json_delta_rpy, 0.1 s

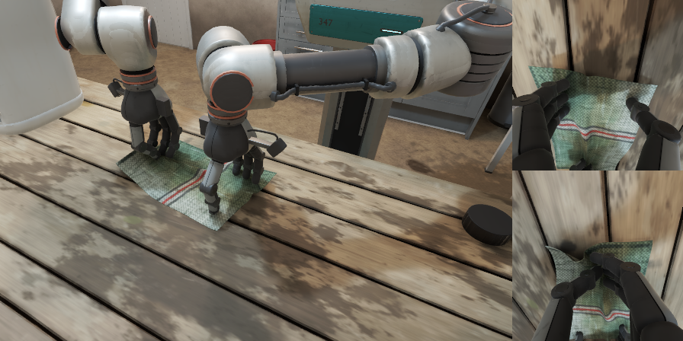R 583 -276 22, 0 0 -100, -100 5 0, 0, tips 0 -1 144, 23 -2 145, 0 15 147, -23 15 146. L 599 -86 17, -1 0 -100, 100 -5 -1, 88, tips 0 53 144, 23 -49 146, 0 -52 146, -23 -52 146. Base. Camera 965 147 402, -70 -35 -62, -46 89 2

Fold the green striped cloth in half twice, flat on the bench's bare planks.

{"left": {"position": {"x": -0.8, "y": 0.1, "z": 0.1}, "grip": 0.66, "middle": {"middle_x": 0.0, "middle_y": 2.4, "middle_z": -0.3}}}
